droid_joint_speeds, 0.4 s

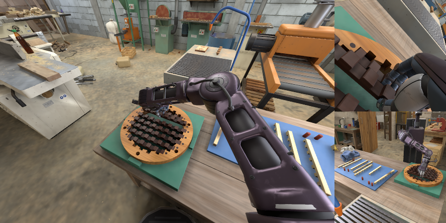R joints 100 -2 -120 74 71 -74 107, 581 45 79, -1 -6 -100, 90 -43 1, 16, tips 13 24 104, 20 53 105, 5 53 105, -9 36 47, -18 35 42. Torso joints 592. Base. Camera 134 1 537, 71 1 -70, 2 -100 0

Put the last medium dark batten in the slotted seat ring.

[-0.02, -0.01, -0.01, -0.02, -0.01, 0.01, 0.01, 0.99, 0.000, 0.000, 0.000, 0.000, 0.000, 0.000, 0.000, 0.000, 0.000, 0.000, 0.000, 0.000, 0.000, 0.000, 0.000, 0.000, 0.000, 0.000, 0.000]
